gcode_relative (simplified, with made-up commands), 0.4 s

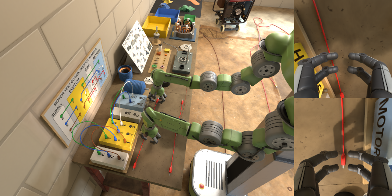R 623 -196 26, 0 1 -100, 100 -6 0, 21, tips 19 -18 131, 18 19 131, -18 19 130, -18 -19 131. L 602 121 29, 0 0 -100, -97 26 0, 22, tips 18 19 131, 18 -19 131, -18 -19 130, -18 19 131. Base. Camera 477 631 1042, 17 -63 -76, -97 -25 -1

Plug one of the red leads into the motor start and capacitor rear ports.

T1 G91 G1 X0.5 Y2.9 Z-2.5 A-0.1 B0.0 C-0.2 S20.8
T2 G91 G1 X-0.4 Y2.0 Z0.0 A0.0 B0.0 C0.0 S22.0
M100 (base) 0.0 0.3 0.0
